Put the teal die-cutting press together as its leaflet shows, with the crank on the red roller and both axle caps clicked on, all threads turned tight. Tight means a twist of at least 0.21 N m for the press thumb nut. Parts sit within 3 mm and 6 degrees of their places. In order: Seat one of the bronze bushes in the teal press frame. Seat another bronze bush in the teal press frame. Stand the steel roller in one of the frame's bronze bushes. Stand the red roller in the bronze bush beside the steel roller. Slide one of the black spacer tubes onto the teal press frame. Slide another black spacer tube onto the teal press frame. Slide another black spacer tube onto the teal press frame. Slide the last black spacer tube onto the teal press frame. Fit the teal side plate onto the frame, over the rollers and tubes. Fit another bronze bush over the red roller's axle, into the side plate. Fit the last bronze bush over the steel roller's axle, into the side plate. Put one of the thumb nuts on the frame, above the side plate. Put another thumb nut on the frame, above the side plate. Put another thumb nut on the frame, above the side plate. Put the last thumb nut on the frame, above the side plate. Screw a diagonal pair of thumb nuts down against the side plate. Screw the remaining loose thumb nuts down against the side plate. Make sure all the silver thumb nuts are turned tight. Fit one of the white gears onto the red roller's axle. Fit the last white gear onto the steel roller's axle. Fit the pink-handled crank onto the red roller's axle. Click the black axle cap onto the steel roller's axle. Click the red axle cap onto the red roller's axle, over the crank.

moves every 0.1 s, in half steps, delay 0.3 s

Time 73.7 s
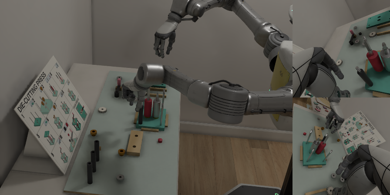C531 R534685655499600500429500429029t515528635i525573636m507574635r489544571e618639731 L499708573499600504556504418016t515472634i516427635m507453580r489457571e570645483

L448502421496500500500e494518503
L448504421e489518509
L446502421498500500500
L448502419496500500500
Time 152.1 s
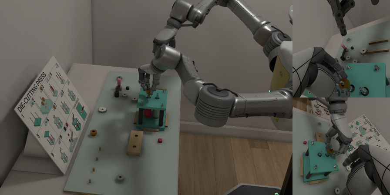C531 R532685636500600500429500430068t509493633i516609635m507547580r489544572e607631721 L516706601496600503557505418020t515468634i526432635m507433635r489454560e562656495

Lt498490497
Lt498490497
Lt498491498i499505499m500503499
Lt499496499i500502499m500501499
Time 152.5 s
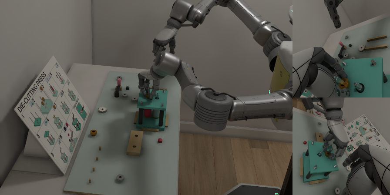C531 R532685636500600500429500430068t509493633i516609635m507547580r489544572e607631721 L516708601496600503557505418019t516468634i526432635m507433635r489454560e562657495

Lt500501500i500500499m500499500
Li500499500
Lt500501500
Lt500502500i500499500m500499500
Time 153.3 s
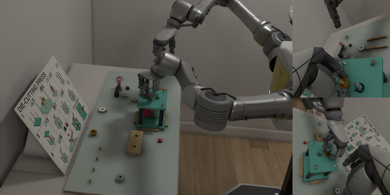C531 R532685636500600500429500430068t509493633i516609635m507547580r489544572e607631721 L516709601496600503557505418023t515469633i526430635m507431635r489454560e562657495

Lt499504500
L502498500t499505500m500501500
L502496500
L502480498
L502462498t500499500i500499500m500499500r500501501
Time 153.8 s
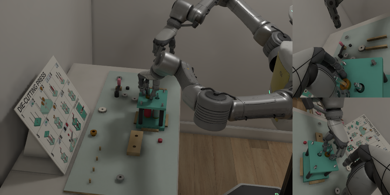C531 R532685636500600500429500430068t509493633i516609635m507547580r489544572e607631721 L516708601496600503557505418028t515472634i526428636m507429635r489454560e562657495

L504466500t500497500m500498500r500502505
Lr500502508
Lr500501508
Lm500499500r500501506
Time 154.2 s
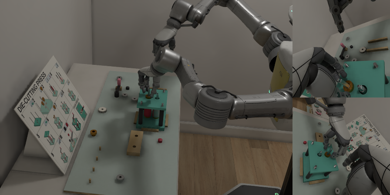C531 R532685636500600500429500430068t509493633i516609635m507547580r489544572e607631721 L516703601496600503557505418030t515474634i526428636m507428635r489455562e562654495

L500498498
L485492489498502500500r500500502
L463486475498504500500t500501501i500498500m500498500
L440490462500506500500t499504501i500495500m500495500
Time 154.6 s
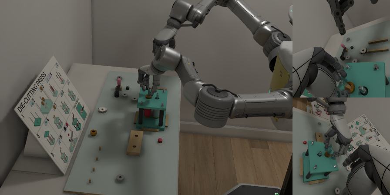C531 R532685636500600500429500430068t509493633i516609635m507547580r489544572e607631721 L516703601496600503557505418029t515472634i526427636m507427635r489457570e562654495

L423500451500508498500t499504500m500496500
L414516446498508498500
L417532448498506498500
L421542449498506500500
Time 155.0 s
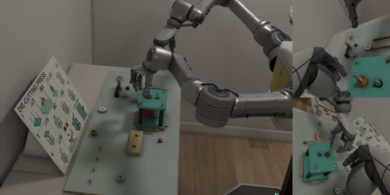C531 R532685636500600500429500430068t509493633i516609635m507547580r489544572e607631721 L504702594497600502553504415036t514475634i526423636m507423635r489456571e563654494

L423546451498508500500
L423548451498508500500e483534536
L421548451498506500500
L421548451498506500500
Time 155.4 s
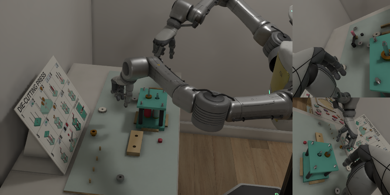C531 R532685636500600500429500430068t509493633i516609635m507547580r489544572e607631721 L486710583499600501548502412038t514476634i526422636m507423635r489456571e560661498

L423546453498506500500
L436540460498506500500
L453528470498504502500
L476514484498502502500
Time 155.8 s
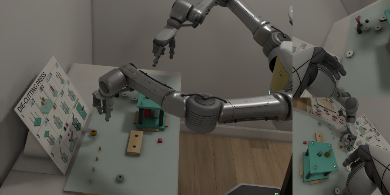C531 R532685636500600500429500430068t509493633i516609635m507547580r489544572e607631721 L469721573500600501543501410038t514476634i526422636m507422635r489456571e556669509

hold
hold
L504498500
hold
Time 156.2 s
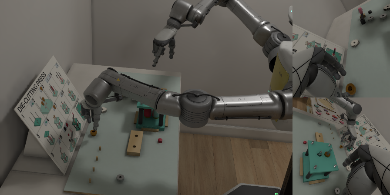C531 R532685636500600500429500430068t509493633i516609635m507547580r489544572e607631721 L462725569500600501541500409038t514476634i526422636m507422635r489456571e554671520

L504498500
hold
hold
L506496499
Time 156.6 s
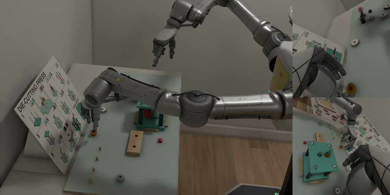C531 R532685636500600500429500430068t509493633i516609635m507547580r489544572e607631721 L462725569500600500541500409038t514476634i526422636m507422635r489456571e554671520

L508496499
hold
hold
hold
L502522500
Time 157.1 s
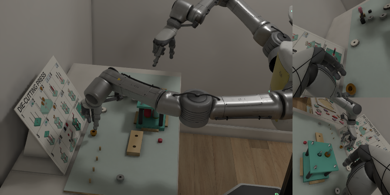C531 R532685636500600500429500430068t509493633i516609635m507547580r489544572e607631721 L462725569500600500542500409038t514476634i526422636m507422635r489456571e554671519

L498546500
L500548500
L504532500t500498500i500503500m500502500
L506516499t501495500i500506500m500505500
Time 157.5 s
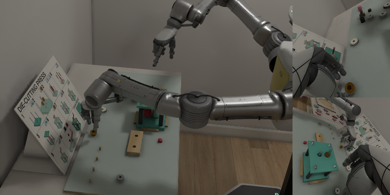C531 R532685636500600500429500430068t509493633i516609635m507547580r489544572e607631721 L462730569500600500541500409038t514476634i526422636m507422635r489456571e553674521

L506504499t501492500i500509500m500508500
Lt502490500i500506500m500510500
Lt501495500i500506500m500505500
Lt500501500i500502500
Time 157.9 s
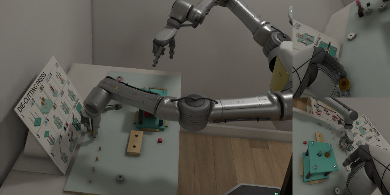C531 R532685636500600500429500430068t509493633i516609635m507547580r489544572e607631721 L461735569500600500542500409028t515472634i526428636m507427635r489456571e554677522

Lt500497499i499504499m500501499
L506494499t501492498i499505498m500503498r500500497
L506490499t501488497i499506498m500504498
L504480500t501489497r500500497
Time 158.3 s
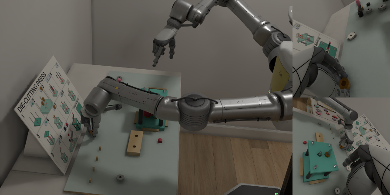C531 R532685636500600500429500430068t509493633i516609635m507547580r489544572e607631721 L461735569500600500542500409022t515470634i526431636m507432635r489456571e554677523

L506474499t501489497i499507498m500504499r500500497
L506468499t501489497r500500497
L506470497t501490497r500500497e499480508
L504480500t501490497r500499497
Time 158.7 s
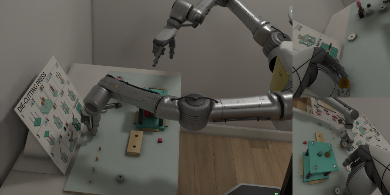C531 R532685636500600500429500430068t509493633i516609635m507547580r489544572e607631721 L461732569500600500541500409020t516468634i526432636m507433635r489456567e553675522

Lt501490497r500499497
L506498499t501490497r500499497
L506498497t501490497
L510494499500502500500t500493499i499506499m500502499r500499498
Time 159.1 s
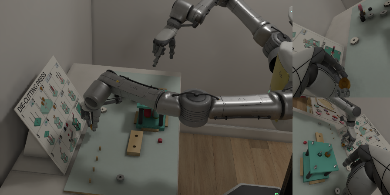C531 R532685636500600500429500430068t509493633i516609635m507547580r489544572e607632721 L461728569500600500541500409019t516468634i526432636m507433635r489455563e553672522

L527482509500510500500t500493499
L548466519500520500500t500493499r500499499
L565454528502528500500t500492498
L576446535502534500500t501490497m500503499
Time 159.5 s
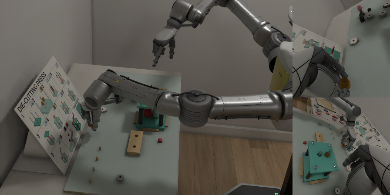C531 R532685636500600500429500430068t509493633i516609635m507547580r489544572e607632721 L463727570500600500539500408020t515469634i526432636m507433635r489454561e554672519

L580442537502536500500t501489497i498506498
L578442539502536498500t501489497i498507498
L578444537502536498500t501489498e500474496
L578442539502536496500t501490498
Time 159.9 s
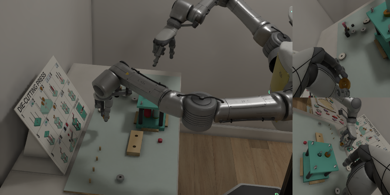C531 R532685636500600500429500430068t509493633i516609635m507547580r489544572e607632721 L478717577499600500517500401020t516468634i526432636m507433635r489454560e556668509

L578442537500536498500t501490498
L578444537500536498500t501489497
L578442537502538496500t501489497
L578442539502538496500t501489497
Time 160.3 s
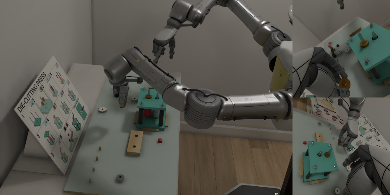C531 R532685636500600500429500430068t509493633i516609635m507547580r489544572e607631721 L494705585500600500491500400020t515468634i526432636m507433635r489454560e557662506

L578448539500536498500t501490497e496478522
L580460539500536498500t500490497e496482522
L578486539502536498500t500490497e494498523
L572516535502534496500t500490497e492516523
